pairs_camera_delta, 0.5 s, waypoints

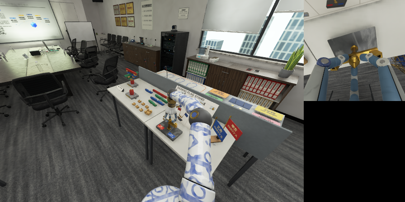R 149 154 942, 2 81 58, -7 58 -81, 31, tips 0 -24 146, 21 12 147, -20 11 146. Base. Camera 799, 0 -82 -58

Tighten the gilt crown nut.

position x=+0 y=+0 z=+0 rotation rx=+0.5 ry=+8.3 rz=+5.8 grip=-22 thumb thumb_x=+0 thumb_y=+4 thumb_z=+0 index index_x=-5 index_y=-3 index_z=+0 middle middle_x=+5 middle_y=-2 middle_z=-1 | base forward=+0 left=+0 turn_left=+0.0
